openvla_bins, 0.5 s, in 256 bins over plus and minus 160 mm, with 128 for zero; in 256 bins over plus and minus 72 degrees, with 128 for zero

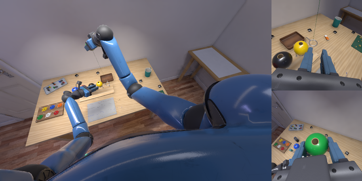R -291 -291 590, -66 -13 74, 60 -68 42, 59. L -356 -30 806, 51 -36 78, 81 49 -31, 24. Base. Camera 1704, 0 -53 -85

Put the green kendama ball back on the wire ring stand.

128 154 170 126 134 136 132 106 156 87 133 131 126 65 128 128 128
